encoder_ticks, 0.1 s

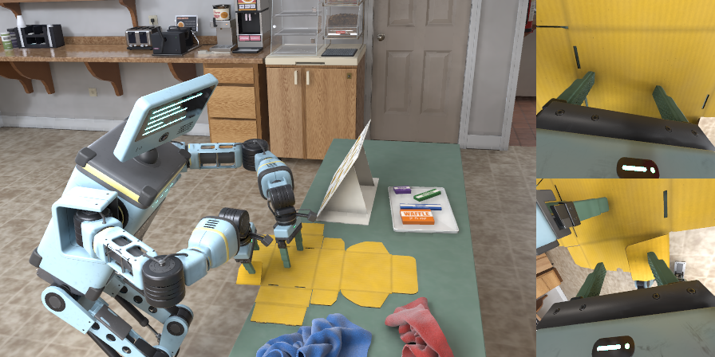R joints 118 40 -86 118 -95 64 -101, 472 -51 58, 12 46 -88, 1 -89 -46, 72. L joints 123 18 -95 86 -98 79 -124, 580 49 16, 15 -3 -99, -23 -97 0, 100. Torso joints 303. Base. Camera 836 -1436 952, -20 89 -40, 98 19 -5
3392,2500,1065,3389,968,2771,900,72,3449,2257,963,3030,938,2952,633,100,303,0,0,2048

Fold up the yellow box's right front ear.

3462,2496,1069,3375,1024,2885,884,72,3441,2252,956,3024,933,2946,637,100,302,0,0,2048
